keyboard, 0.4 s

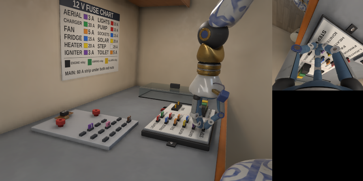R 202 209 549, 4 100 8, -91 0 41, 0, tips 0 -11 145, 3 4 143, -6 4 144. Base. Camera 254, 1 21 98, 100 -5 0

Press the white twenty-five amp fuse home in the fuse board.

> i2 l1 z45
